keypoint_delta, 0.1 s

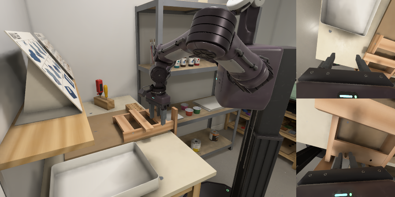R 74 477 951, 2 100 2, -74 0 68, 20. L 39 356 673, 0 100 1, -61 0 79, 66. Base. Camera 574, 0 36 93, 100 1 0

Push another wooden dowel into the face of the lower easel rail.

R500491500 L499500500 B500500500
